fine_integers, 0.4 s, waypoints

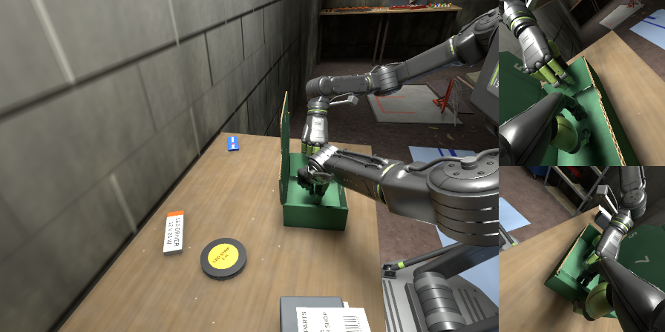R 473 -101 860, 4 -2 -100, 0 100 -2, 31, tips 15 25 124, 24 72 126, 6 72 125, -10 40 66, -22 39 59. L 476 23 816, 2 -3 -100, -18 98 -3, 21, tips 15 -33 122, 23 -67 125, 6 -71 125, -10 -40 66, -21 -39 60. Base. Camera 522 658 1356, 18 -81 -56, -98 -18 -6
47330,-10099,85964,14,31015,-292,3148,1506,2549,12433,2391,7170,12570,631,7224,12499,-964,4029,6598,-2155,3903,5924,47622,2274,81628,-2775,31096,-463,2111,1481,-3315,12217,2335,-6747,12466,632,-7105,12500,-968,-4009,6604,-2116,-3900,5992,0,0,0

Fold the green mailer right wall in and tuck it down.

47164,-9844,84897,209,29069,-1840,2957,1515,2609,12435,2375,7064,12558,603,7229,12493,-965,4038,6544,-2136,3896,5921,47306,2647,80178,-2745,31159,-144,5428,1573,-801,12500,2453,-8270,12658,636,-7352,12619,-970,-4001,6565,-2088,-3902,5994,-4,6,-4
